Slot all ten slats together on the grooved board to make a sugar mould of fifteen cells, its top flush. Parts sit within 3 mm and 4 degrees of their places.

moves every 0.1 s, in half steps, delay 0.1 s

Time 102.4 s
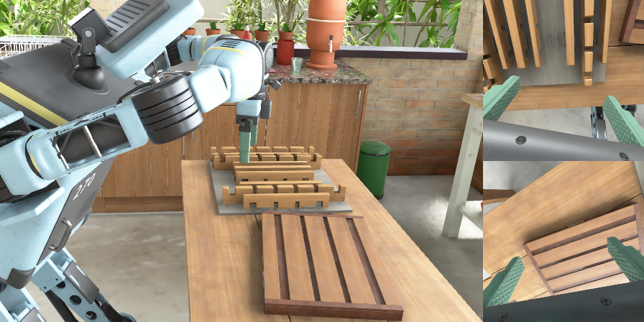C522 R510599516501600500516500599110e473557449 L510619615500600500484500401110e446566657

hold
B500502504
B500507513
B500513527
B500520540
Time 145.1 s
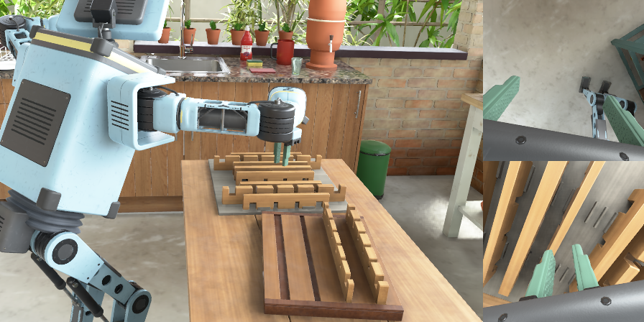C522 R541653636500600501571501430024e528594560 L367619745500600500577500436110e298566710

R482500567500538500500
R484500565500538498500
R484500565500540498500e494494562
R482498565500540500500
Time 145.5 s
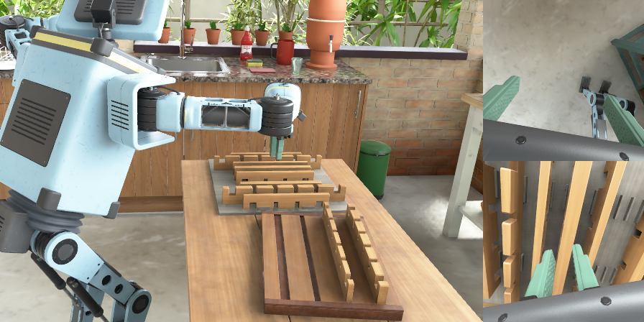C522 R538653650500600500548500412024e528594574 L367619745500600500577500436110e298566710

R484498567500538500500
R485502559500534500500
R487500551502528500500
R492500534502518500500
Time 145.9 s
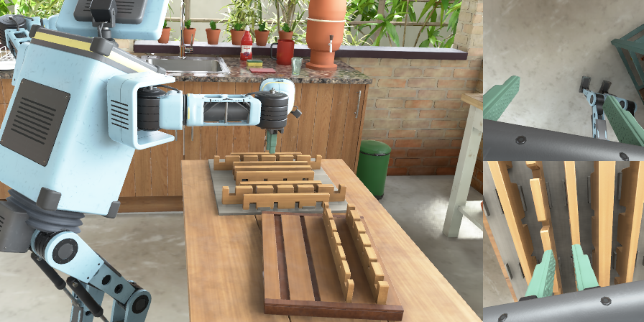C522 R534653664500600500521500402024e526594588 L367619745500600500577500436110e298565710

R495500516
hold
hold
R502504498
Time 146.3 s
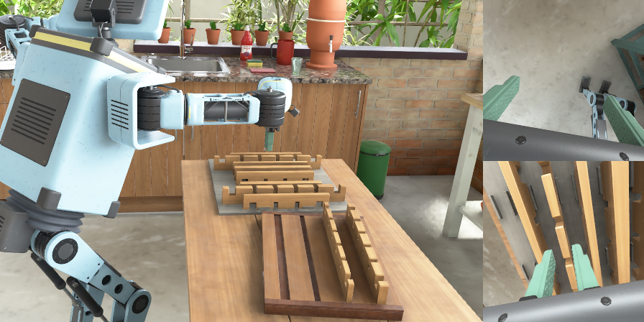C522 R533653669500600501513501401024e525594592 L367619745500600500577500436110e298565710

R502524498
R500550500498500498500
R500566500
R500570500500500500500
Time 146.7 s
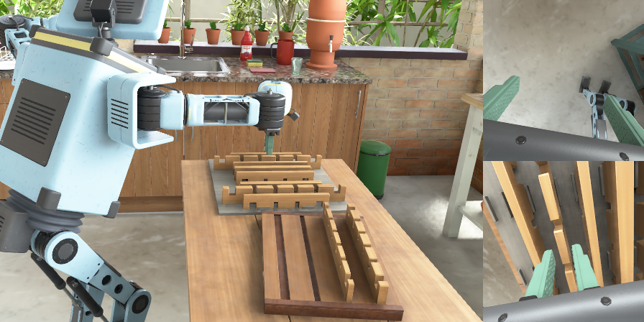C522 R533658669500600500513500401024e524596592 L367619745500600500577500436110e298565710

R500554500
R500532500
R500512500
R500504500
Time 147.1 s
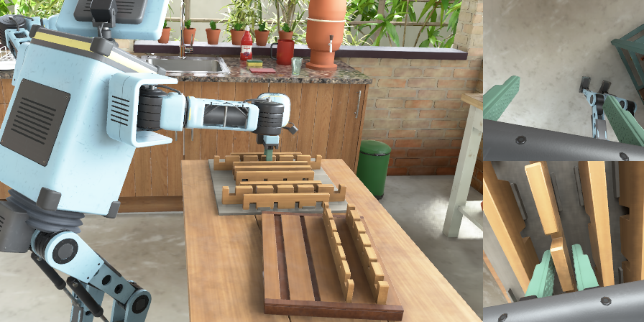C522 R533669669500600500513500401024e524602593 L367619745500600500577500436110e298565710

hold
R500500500500500500476
R500500500
hold
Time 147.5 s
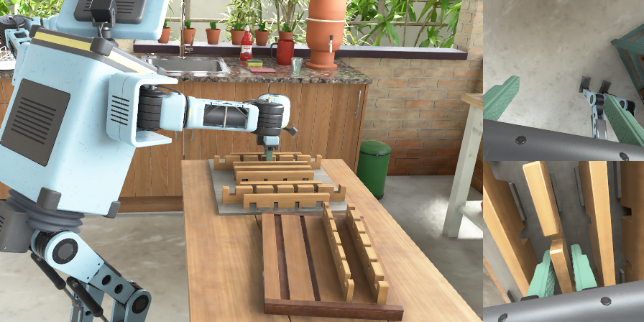C522 R533670669500600500513500401014e524602593 L367619745500600500577500436110e298565710

hold
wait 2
R500476500
R500448500
R500420500
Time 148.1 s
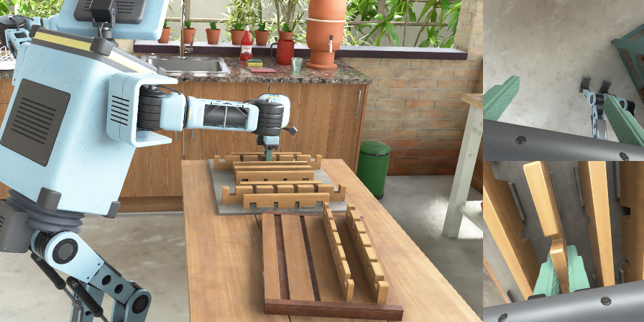C522 R533669669500600500513500401012e524601593 L367619745500600500577500436110e298565710

R501412490500498500500
R507426456500488500500e515460455
R513452421500476500500
R516478397500472500500
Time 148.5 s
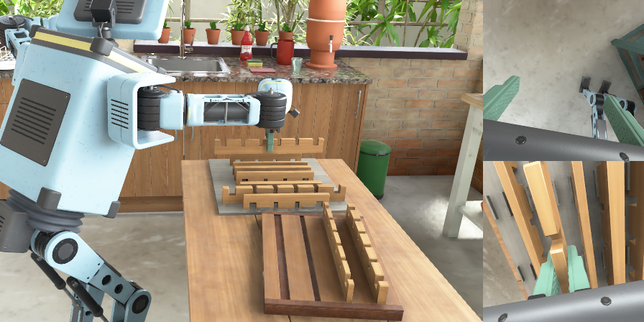C522 R534652665501600501517501401012e526594588 L366619745500600500577500436110e298565710

R514492391500470500500
R514500389498468500500
R514500391498468500500
R514500391500470500500
